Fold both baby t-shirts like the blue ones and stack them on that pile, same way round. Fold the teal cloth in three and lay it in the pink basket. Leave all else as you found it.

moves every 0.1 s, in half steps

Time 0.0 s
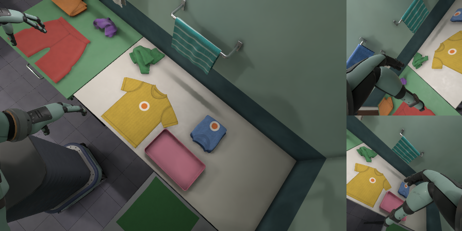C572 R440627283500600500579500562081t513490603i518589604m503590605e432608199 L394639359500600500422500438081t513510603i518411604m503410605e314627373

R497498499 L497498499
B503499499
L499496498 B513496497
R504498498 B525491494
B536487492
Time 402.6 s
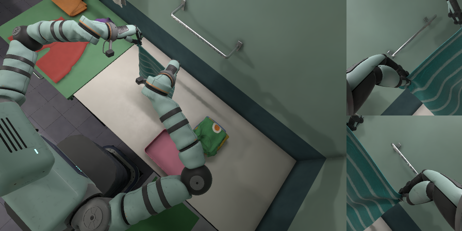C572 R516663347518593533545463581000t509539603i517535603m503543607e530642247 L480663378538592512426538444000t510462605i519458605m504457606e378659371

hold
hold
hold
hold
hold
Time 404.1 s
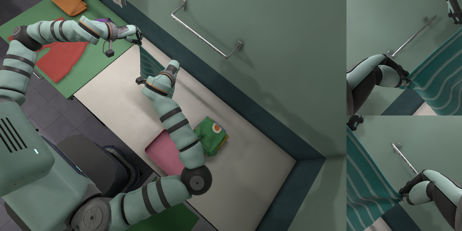C572 R516663347518593533545463581000t509539603i517535603m503543607e530642247 L480663378538592512426538444000t511462605i519458605m504457606e378659371

hold
hold
hold
hold
hold
hold
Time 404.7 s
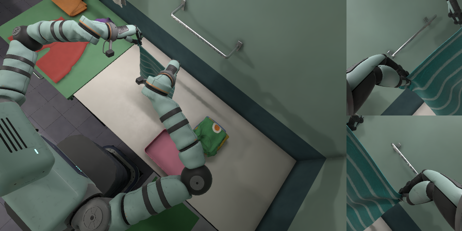C572 R516663347518593533545463581000t509539603i517535603m503543607e530642247 L480663378538592512426538444000t510462605i519458606m504457606e378659371

hold
hold
hold
hold
hold
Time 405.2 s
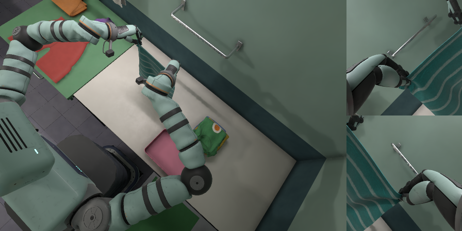C572 R516663347518593533545463581000t509539603i517535603m503543607e530642247 L480663378538592512426538444000t510462605i519458606m504457606e378659371

hold
hold
hold
hold
hold
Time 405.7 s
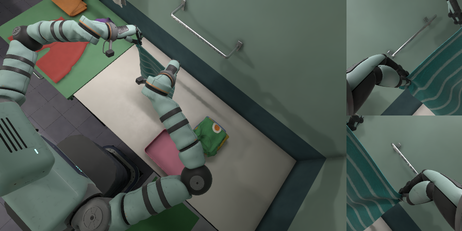C572 R516663347518593533545463581000t509539603i517535603m503543607e530642247 L480663378538592512426538444000t510462605i519458606m504457606e378659371

R507498506 L505498506
R517500517503500496500 L515500517501500497500
R526504527505500496500 L524504528502500495500
R531506534505500497500 L530506537504500494500
R534508535505500497500 L533508537504500494500
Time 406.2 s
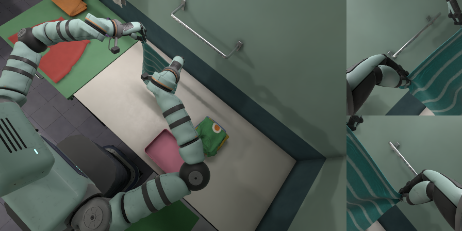C572 R521663352520592535545460580000t509539603i517535603m503543607e530645250 L485663383540591513427540445000t510462605i519458606m504457606e382661371

R534512535505500497500 L532512536504500494500
R533516533506498495500 L530516535504500494500
R530520530506498495500e495520518 L526520532505500496500
R516532515 L515530517
R501540497 L500540500501498497500
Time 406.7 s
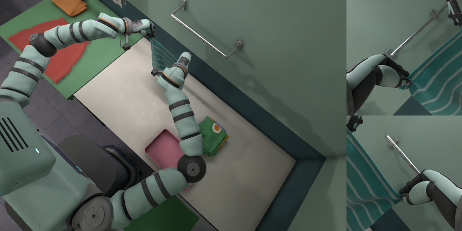C572 R529669362522590539543455578000t509539603i517535603m503543607e529650254 L493669393543589516428544446000t510462605i519458606m504457606e388666370

R487538482502500499500 L485540483
R479534470 L476536472
R472526464 L468526464
R468522460498500501500 L466520461498500501500
R467518458496500502500 L466518461497502504500e470502501
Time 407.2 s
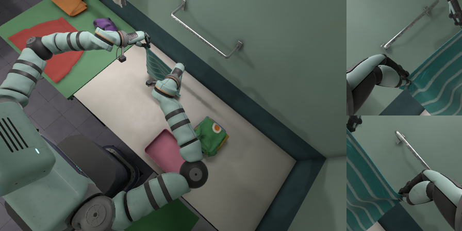C572 R524678356522589540543455578000t509539603i517535603m503543607e532655250 L488679387544588516429545446000t510462605i519458606m504457606e380673370

R468518460495500503500 L466518461497502504500
R468518460 L466518461497500504500
R468524460496498500500 L466524461495500504500
R470528463495498503500 L468526464
R470530465495500503500e505506491 L470530465496500502500
